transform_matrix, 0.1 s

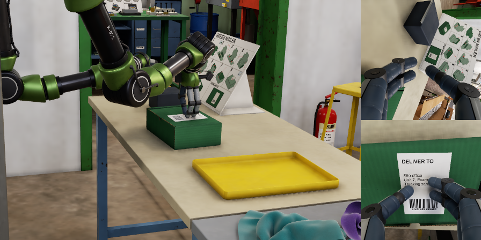R 608 -18 891, 2 1 -100, -22 -97 -1, 22, tips 0 -20 145, 12 19 146, -12 20 147. L 617 182 963, 77 35 -53, 51 15 84, 13, tips 0 16 145, 12 -14 147, -12 -15 147. Base. Camera -620 -1474 1384, 61 74 -26, 78 -63 3
right matrix: 0.974 -0.225 0.023 0.608 -0.225 -0.974 0.007 -0.018 0.021 -0.012 -1.000 0.891; gripper: 0.022; thumb: 0.000 -0.020 0.145; index: 0.012 0.019 0.146; middle: -0.012 0.020 0.147
left matrix: -0.376 0.512 0.772 0.617 0.925 0.154 0.348 0.182 0.060 0.845 -0.531 0.963; gripper: 0.013; thumb: 0.000 0.016 0.145; index: 0.012 -0.014 0.147; middle: -0.012 -0.015 0.147
base: 0.000 0.000 0.000

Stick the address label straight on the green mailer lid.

right matrix: 0.975 -0.223 0.015 0.607 -0.224 -0.975 0.011 -0.017 0.012 -0.014 -1.000 0.884; gripper: 0.020; index: 0.012 0.019 0.147; middle: -0.012 0.018 0.146
left matrix: -0.376 0.513 0.772 0.617 0.925 0.155 0.348 0.182 0.059 0.844 -0.532 0.962; thumb: 0.000 0.015 0.145; middle: -0.012 -0.014 0.146
